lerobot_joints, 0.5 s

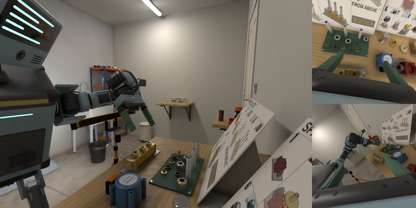R joints 77 20 -14 123 -81 72 8, 425 -42 277, 0 100 -7, 92 -3 -39, 110. L joints 143 74 -91 130 -107 82 68, 505 339 179, 64 5 -77, 17 -98 8, 110. Torso joints 344. Camera 901 -47 324, -65 75 -13, 76 65 0
{"right_j1.pos": 76.6, "right_j2.pos": 19.9, "right_j3.pos": -13.6, "right_j4.pos": 123.5, "right_j5.pos": -80.9, "right_j6.pos": 72.1, "right_j7.pos": 7.7, "right_grip.pos": 100, "left_j1.pos": 143.5, "left_j2.pos": 74.1, "left_j3.pos": -91.2, "left_j4.pos": 129.6, "left_j5.pos": -107.1, "left_j6.pos": 81.7, "left_j7.pos": 67.6, "left_grip.pos": 100, "t1.pos": 343.6}

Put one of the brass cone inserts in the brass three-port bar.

{"right_j1.pos": 76.5, "right_j2.pos": 19.9, "right_j3.pos": -13.5, "right_j4.pos": 123.5, "right_j5.pos": -80.9, "right_j6.pos": 72.1, "right_j7.pos": 7.7, "right_grip.pos": 100, "left_j1.pos": 149.5, "left_j2.pos": 73.1, "left_j3.pos": -100.4, "left_j4.pos": 130.3, "left_j5.pos": -109.8, "left_j6.pos": 82.1, "left_j7.pos": 70.2, "left_grip.pos": 100, "t1.pos": 344.1}
